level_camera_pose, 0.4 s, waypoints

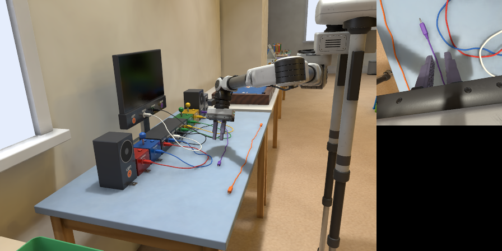R 103 412 1163, -18 91 -38, -91 -1 41, 20. Base. Camera 500, -2 29 96, 100 6 0
R526603541482591462409499541020 B500500500

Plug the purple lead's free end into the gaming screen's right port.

R525610525488590459403499526020
